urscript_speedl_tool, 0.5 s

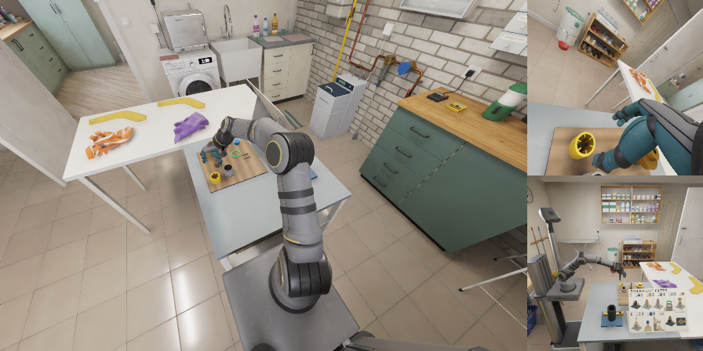R -220 561 546, -2 100 -4, -96 -1 27, 60, tips 13 5 104, 18 79 107, 4 76 105. Base. Head -26 50. Camera 695, 0 77 64, 100 0 0

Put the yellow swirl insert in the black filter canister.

speedl(in_tool([0.001, 0.006, 0.091, 0.03, -0.06, -0.13]), a=5)
rq_move(80)
set_thumb([0.000, -0.002, 0.000])
set_index([0.000, 0.001, -0.001])
set_middle([0.000, 0.000, -0.002])
set_base([0.000, 0.000, 0.000])
set_head([0.00, 0.00])
